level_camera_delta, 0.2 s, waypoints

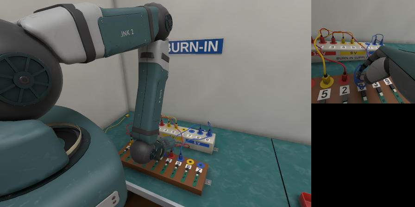R 5 452 541, -15 82 55, 87 -15 47, 0, tips 16 37 124, 16 59 125, 6 45 63. Base. Camera 508, -2 39 92, 100 6 0

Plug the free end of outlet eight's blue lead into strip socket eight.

R500505500500500500500t503527487i505473487m500500500 B500500500
